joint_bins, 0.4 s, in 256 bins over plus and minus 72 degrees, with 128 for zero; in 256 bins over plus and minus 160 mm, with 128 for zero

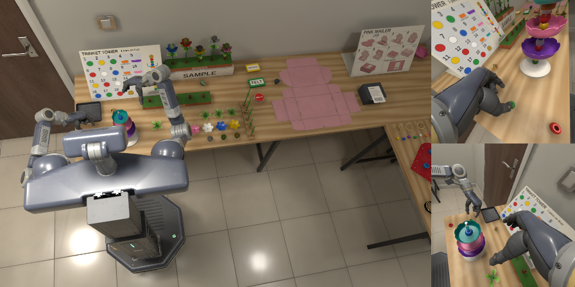R joints 18 51 -23 89 60 -105 -3, 498 -78 299, -26 27 -93, 71 70 0, 94, tips 15 -7 124, 21 101 125, 4 101 125, -12 102 122, -28 101 104. L joints 59 42 -70 77 80 -76 -34, 469 186 81, -30 -30 -90, -71 71 0, 25, tips 15 -19 124, 15 -75 126, 6 -44 74, -10 -41 66, -22 -39 59. Torso joints 592. Base. Camera -386 -211 1685, 38 -15 -91, -17 -98 8

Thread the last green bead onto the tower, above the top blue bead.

128 128 128 128 128 128 128 248 128 128 128 128 128 128 128 128 128 128 128 128 128 128 128 128 127 129 120 129 128 120 67 128 128 128 128 128 128 128 128 128 128 128 128 128 128 128 128 128 128 128
